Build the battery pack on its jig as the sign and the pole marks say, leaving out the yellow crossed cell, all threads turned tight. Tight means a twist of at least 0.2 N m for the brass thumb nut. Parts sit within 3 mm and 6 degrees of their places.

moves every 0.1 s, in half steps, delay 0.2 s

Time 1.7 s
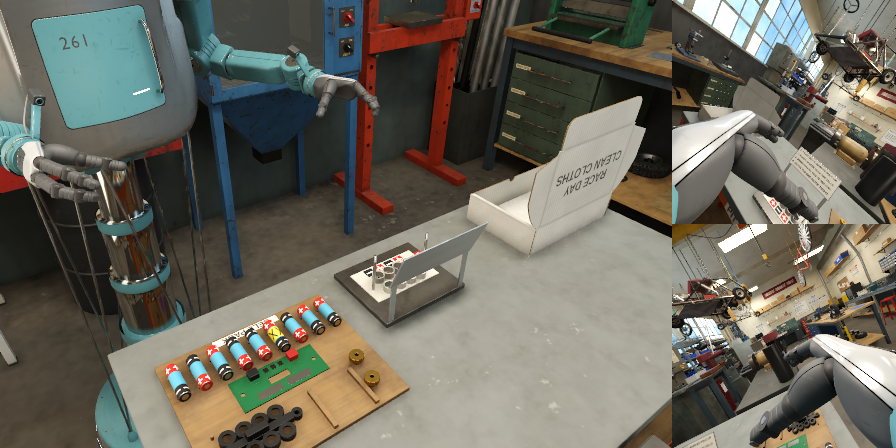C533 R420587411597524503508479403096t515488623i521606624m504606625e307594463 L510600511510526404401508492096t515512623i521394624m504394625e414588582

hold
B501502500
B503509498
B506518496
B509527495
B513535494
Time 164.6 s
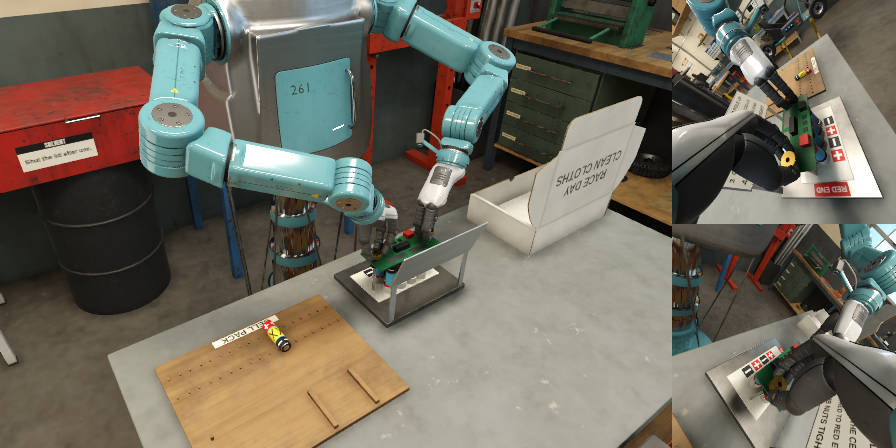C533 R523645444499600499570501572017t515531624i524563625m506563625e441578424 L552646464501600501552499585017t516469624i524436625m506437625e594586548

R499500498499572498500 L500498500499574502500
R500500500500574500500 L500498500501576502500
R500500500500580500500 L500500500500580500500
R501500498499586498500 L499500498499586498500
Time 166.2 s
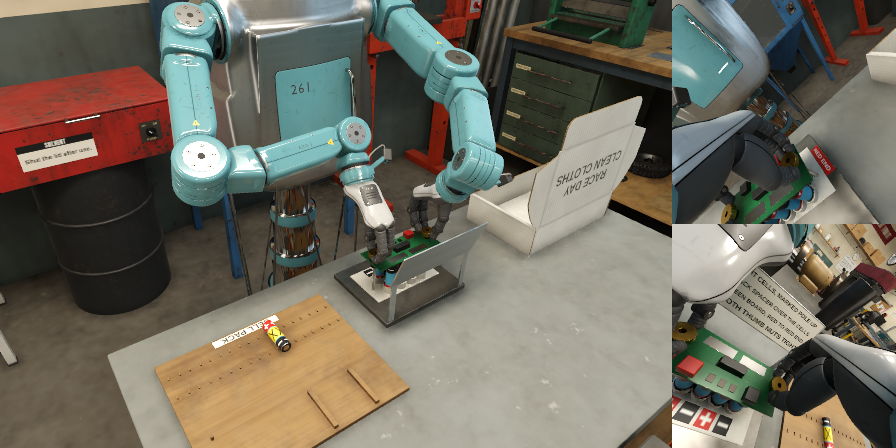C533 R524645444500600499539499408017t515530624i524562625m506563625e448597433 L552645463500600500557500418018t514470624i524437625m507437626e563580507

R500492500501430502500t499499500i500502500m500502500 L500492500500432500500t501501500i500498500m500499500e562504543
R500492500500406500500t499499500i500502500m500503500 L502492501500406500500t501501500i500498500m500498500e581506567
R500492500500392500500t499499500i500503500m500503500 L502492501500392500500t500502500i500497500m500497500e586510586
R498494501501392502500 L501494502498394501500i500498500e579514592
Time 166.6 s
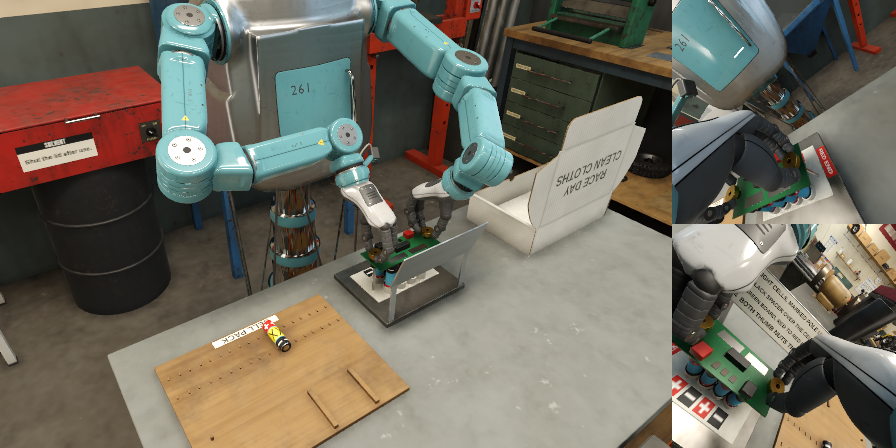C533 R524644444500600499564500423022t515526624i524564625m506564625e442592429 L551645463500600500579500438022t515472625i524435625m507435626e570581512

R499498502502400501500i500502500m500502500e475438478 L501498502498402501500i499500500m500498500
R500500500504408499500i500502500 L500500500499408502500i499500500
R499498498501418498500 L500500500499418502500t500501500
R501498498501428498500 L500500500500428500500i500499500
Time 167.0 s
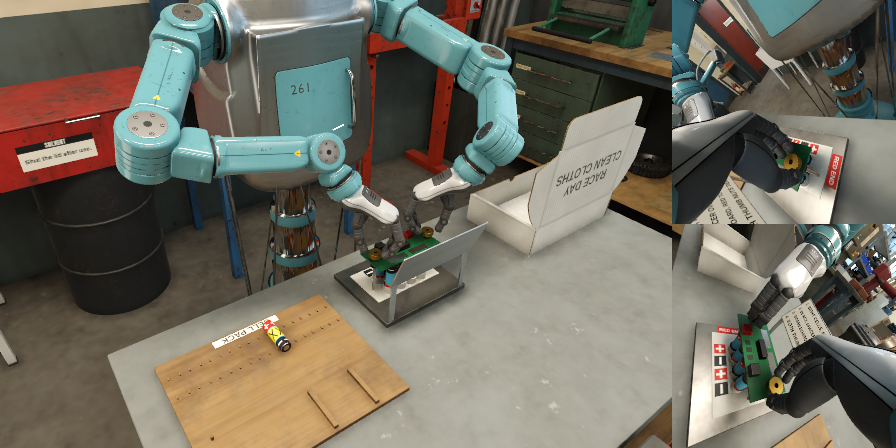C533 R523644444498600499599501488026t515526624i524567625m506567625e432580424 L552643463501600500600499508026t515474625i524432625m507432626e587583530

R501498498500430500500 L500500500500430500500
R501500498500426500500 L500500500500426500500
R502500501500422500500e536538511 L499500502501422502500e511508540
R501500502502416499500 L497500503501420502500e496542538
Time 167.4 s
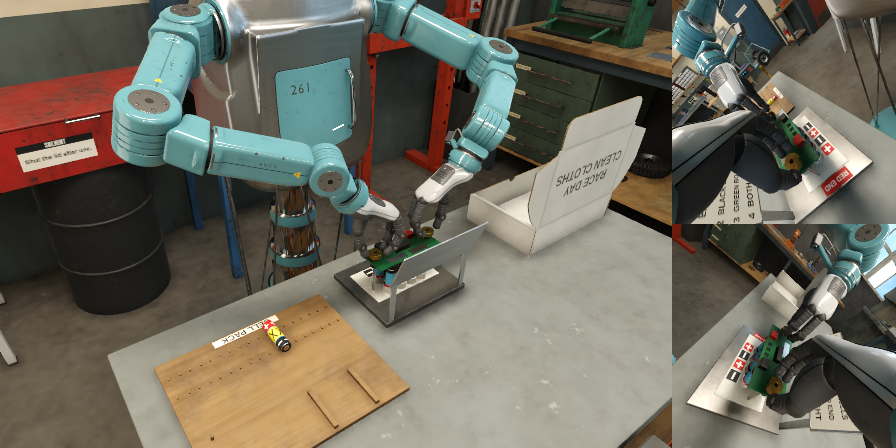C533 R523643443500600499593501536027t515525624i524568625m506568625e435572422 L552643463501600501583499555027t515474625i523432625m507431626e593583542

R499500502501410502500 L498502501500412500500e483562530
R501500502500404500500 L502502499499402498500
R502504499500396500500 L501502498498394499500
R502508499500388500500 L501504498498388499500
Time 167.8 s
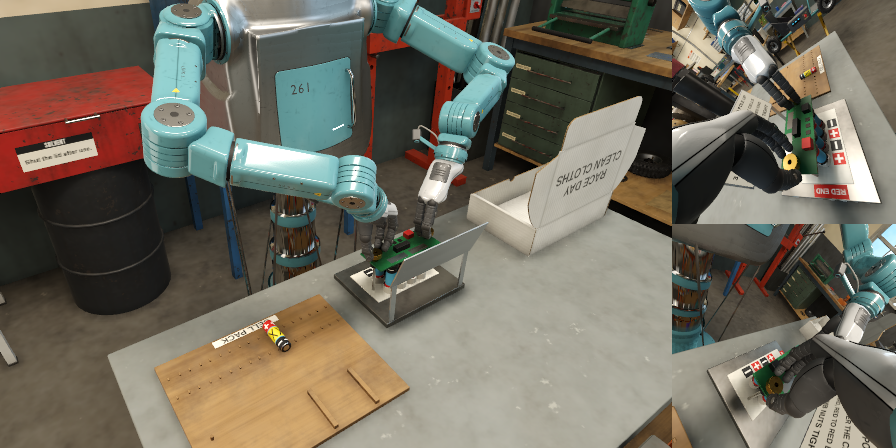C533 R523643443500600500551500586027t515525624i524568625m506568625e446578425 L551644464500600502532498595028t515474625i523432625m507431626e593589550

R501508502498386501500e610488546 L499508498499386498500
R500508500496388501500e601482551 L499510498499388498500
R501504498496422501500e566486538 L499506498499422498500
R499502498 L500502500499466498500
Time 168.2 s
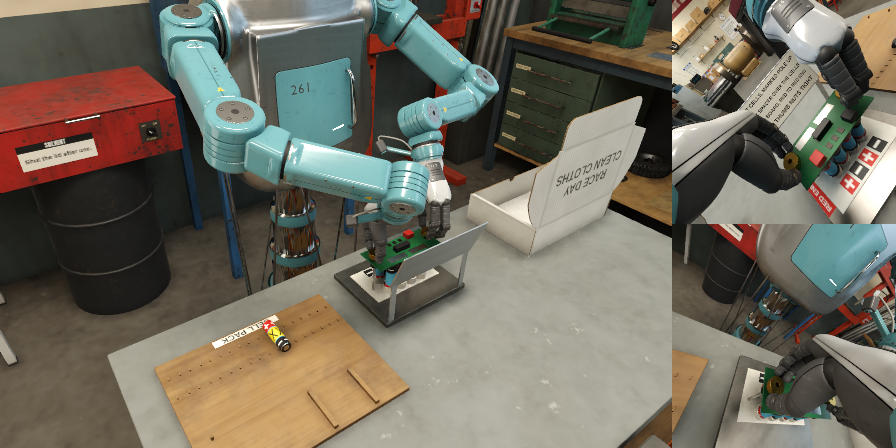C533 R524645444501600501474499597027t515525624i524568625m506568625e467579432 L551645464499600501455499589028t515474625i523432625m507431626e584602545

R499502496498494501500t501500500
L498502501502500499500
hold
R500500500t500502500i500498500m500499501 Lt500498500i500501500m500503499
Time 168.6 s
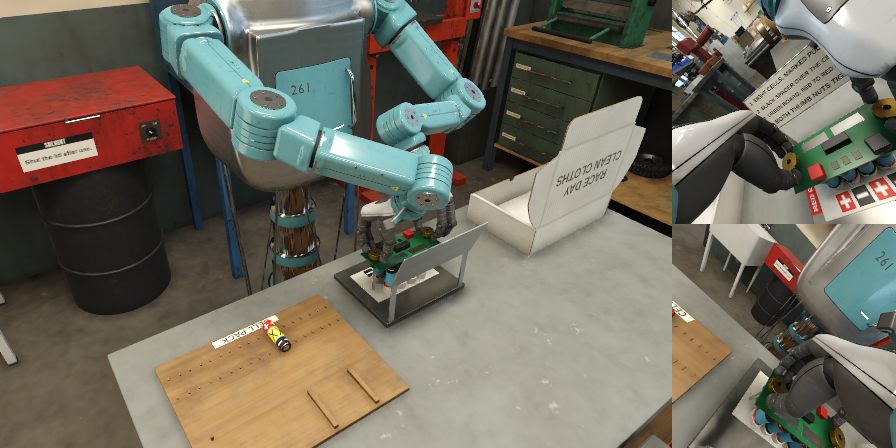C533 R524645444500600500443500582027t515525624i524568625m506568625e475577437 L552645463500600499427500568028t515474625i523432625m507431626e577606539

Rt500505500i500495500m500496501 Lt500494500i500504500m500506499
R500500500t500505500i500495500m500495500 L500500500500502500500i500504500
R500500500500502500500t500505500i500499500m500497500 Lt500498500i500505500m500505500
R499502498500506500500t500502499i499498499m500498499 L500500500500506500500t500500499i500505500m500499500
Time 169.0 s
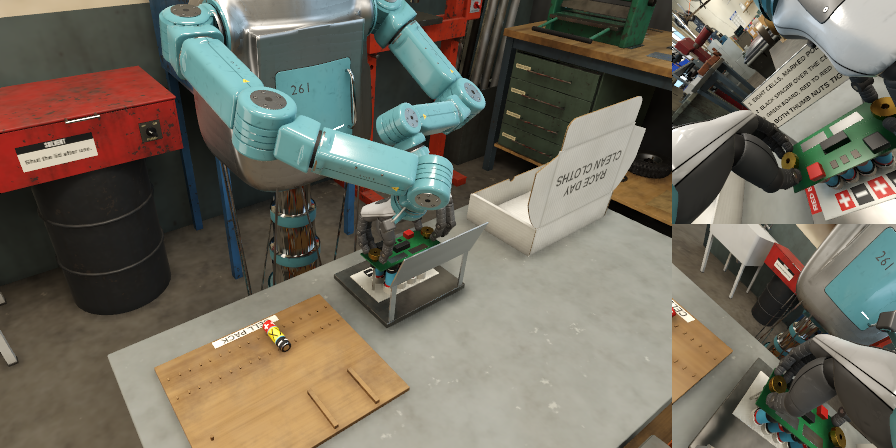C533 R524645444500600500443500582024t515528624i524566626m506567626e476577437 L551645463500600500427500568024t515472625i523433625m507434625e577606539

R499502498500538500500t500509497i499494498m500494497 L500500500500538500500t501492498i500502499m499503499
R500502500498580501500t501516495i499490497m500491496 L500502500502580499500t502484496i499504498m499506497e554464545
R500500500500604500500t502518494i499490497m499490496 L502500501500604500500t501483495i499505498m500508497
R499500498501612498500e395504452 L502500499501612502500t500483495i499507498
